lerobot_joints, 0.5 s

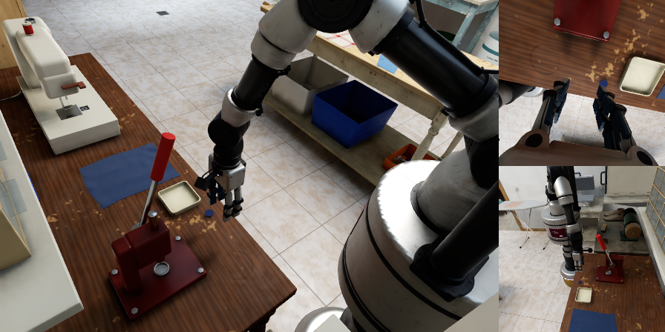R joints -31 57 103 0 20 -58, 428 238 114, 0 0 -100, 100 -1 0, 56. Torso joints 221. Camera -9 581 785, 53 -50 -69, -61 -78 10
{"j1.pos": -31.0, "j2.pos": 57.3, "j3.pos": 102.6, "j4.pos": -0.3, "j5.pos": 20.3, "j6.pos": -58.3, "grip.pos": 46, "t1.pos": 221.1}

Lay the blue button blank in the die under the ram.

{"j1.pos": -26.0, "j2.pos": 66.4, "j3.pos": 89.6, "j4.pos": -0.3, "j5.pos": 24.2, "j6.pos": -63.2, "grip.pos": 46, "t1.pos": 221.1}
